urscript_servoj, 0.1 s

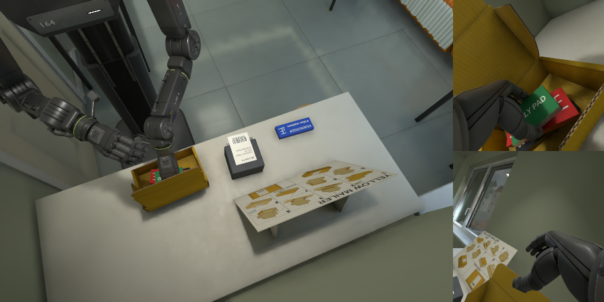R joints 6 12 -30 121 25 -40 13, 468 46 1103, 35 64 -69, 72 29 63, 52, tips 13 7 105, 18 72 105, 4 72 105, -10 72 102, -24 74 92. L joints 6 13 -37 88 -6 -51 33, 462 67 814, 3 -1 -100, -98 19 -3, 54, tips 11 -9 104, 17 -77 107, 3 -74 106, -11 -75 102, -23 -75 91. Torso joints 879. Base. Camera 803 152 1740, -36 14 -92, 36 93 0
servoj([0.1017, 0.2039, -0.5265, 2.1191, 0.4368, -0.6972, 0.2198]) # right
rq_move(89) # right
set_thumb([0.013, 0.007, 0.105]) # right
set_index([0.018, 0.072, 0.105]) # right
set_middle([0.004, 0.072, 0.105]) # right
set_ring([-0.010, 0.072, 0.102]) # right
set_little([-0.024, 0.074, 0.092]) # right
servoj([0.1032, 0.2281, -0.6526, 1.5392, -0.1053, -0.8816, 0.5701]) # left
rq_move(83) # left
set_thumb([0.011, -0.009, 0.104]) # left
set_index([0.017, -0.077, 0.107]) # left
set_middle([0.003, -0.074, 0.106]) # left
set_ring([-0.011, -0.075, 0.102]) # left
set_little([-0.023, -0.075, 0.091]) # left
set_torso([0.879])
set_base([0.000, 0.000, 0.0000])

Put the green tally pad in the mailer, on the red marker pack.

set_ring([-0.010, 0.073, 0.102]) # right
servoj([0.1033, 0.2282, -0.6535, 1.5382, -0.1053, -0.8822, 0.5698]) # left
rq_move(126) # left
set_thumb([0.012, -0.009, 0.104]) # left
set_index([0.017, -0.078, 0.107]) # left
set_middle([0.003, -0.074, 0.107]) # left
set_ring([-0.010, -0.075, 0.102]) # left
set_little([-0.023, -0.080, 0.089]) # left
set_base([0.000, 0.000, -0.0001])
